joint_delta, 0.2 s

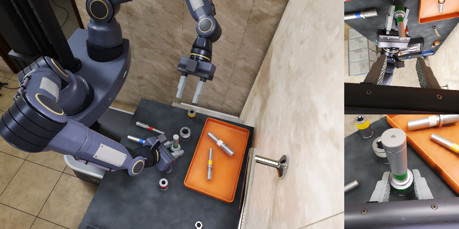R joints 34 46 10 112 75 28 22, 484 -188 32, 45 65 -61, 82 -57 0, 35. L joints 12 51 43 91 0 40 -92, 487 -85 209, -6 -79 -61, 95 -22 20, 49. Torso joints 503. Camera 587 -566 844, -17 53 -83, 95 31 0

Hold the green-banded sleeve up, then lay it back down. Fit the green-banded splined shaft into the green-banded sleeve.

R499501501500501499500521
